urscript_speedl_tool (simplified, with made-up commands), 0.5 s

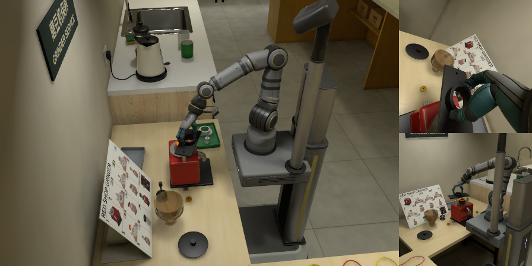R -60 980 1200, 1 100 1, -77 1 -64, 50, tips 13 8 105, 21 71 105, 6 71 105. Base. Camera 1252, -1 62 78, 100 1 0

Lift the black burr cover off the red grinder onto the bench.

speedl(in_tool([0.201, 0.031, 0.066, 0.03, 0.00, 1.03]), a=5)
rq_move(144)
set_thumb([0.000, 0.000, 0.000])
set_index([0.000, 0.000, 0.000])
set_middle([0.000, 0.000, 0.000])
set_base([0.000, 0.000, 0.000])
